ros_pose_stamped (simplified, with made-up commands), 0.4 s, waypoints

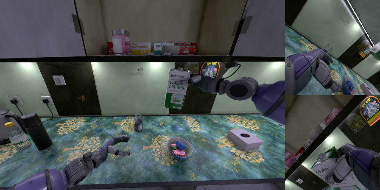R 602 -187 1291, 33 93 -16, 94 -33 2, 54, tips 14 12 124, 21 80 125, 4 80 125, -13 81 121. L 508 69 969, 14 -97 -21, -99 -14 0, 78, tips 15 0 124, 21 -93 125, 4 -93 125, -12 -94 122. Camera 151 -3 1411, 92 -2 -40, -3 -100 0
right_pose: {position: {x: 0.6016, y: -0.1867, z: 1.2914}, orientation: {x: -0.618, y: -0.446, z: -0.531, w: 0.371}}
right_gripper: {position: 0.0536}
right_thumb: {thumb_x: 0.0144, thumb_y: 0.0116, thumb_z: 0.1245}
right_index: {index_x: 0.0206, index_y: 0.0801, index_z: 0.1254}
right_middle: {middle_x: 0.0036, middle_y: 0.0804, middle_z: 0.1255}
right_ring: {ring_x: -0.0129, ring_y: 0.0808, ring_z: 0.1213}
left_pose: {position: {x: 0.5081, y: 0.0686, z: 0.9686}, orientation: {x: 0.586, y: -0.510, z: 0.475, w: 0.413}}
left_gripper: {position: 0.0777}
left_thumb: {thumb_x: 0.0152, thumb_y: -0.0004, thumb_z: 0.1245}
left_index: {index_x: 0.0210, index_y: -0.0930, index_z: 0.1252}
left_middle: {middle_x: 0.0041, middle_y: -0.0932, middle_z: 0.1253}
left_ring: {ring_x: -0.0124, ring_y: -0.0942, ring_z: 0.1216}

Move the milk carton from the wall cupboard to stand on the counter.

right_pose: {position: {x: 0.5766, y: -0.1315, z: 1.1458}, orientation: {x: -0.550, y: -0.525, z: -0.478, w: 0.440}}
right_gripper: {position: 0.0396}
right_thumb: {thumb_x: 0.0199, thumb_y: 0.0337, thumb_z: 0.1214}
right_index: {index_x: 0.0211, index_y: 0.0681, index_z: 0.1242}
right_middle: {middle_x: 0.0041, middle_y: 0.0746, middle_z: 0.1244}
right_ring: {ring_x: -0.0125, ring_y: 0.0791, ring_z: 0.1208}
left_pose: {position: {x: 0.5076, y: 0.0687, z: 0.9687}, orientation: {x: 0.586, y: -0.510, z: 0.475, w: 0.413}}
left_thumb: {thumb_x: 0.0152, thumb_y: -0.0001, thumb_z: 0.1245}
left_middle: {middle_x: 0.0041, middle_y: -0.0933, middle_z: 0.1253}
left_ring: {ring_x: -0.0125, ring_y: -0.0941, ring_z: 0.1216}
